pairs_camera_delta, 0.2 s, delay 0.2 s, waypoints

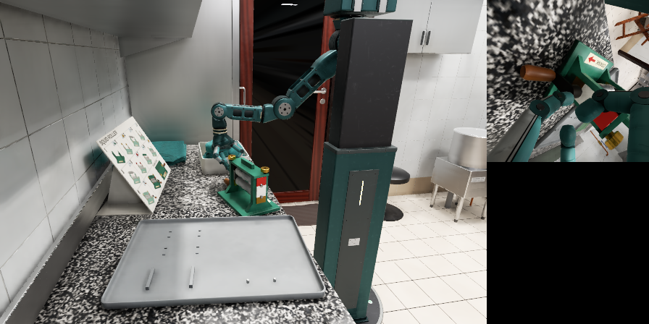R -54 26 1219, 30 90 -31, 35 -41 -84, 10, tips 0 1 152, 17 10 113, -17 10 112. Base. Camera 1358, 1 -94 -33

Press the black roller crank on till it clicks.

position x=+4 y=-4 z=-10 rotation rx=+0.1 ry=-0.1 rz=-0.5 thumb thumb_x=+0 thumb_y=+0 thumb_z=+0 index index_x=+0 index_y=+0 index_z=+0 middle middle_x=+0 middle_y=+0 middle_z=+1 | base forward=+0 left=+0 turn_left=+0.0
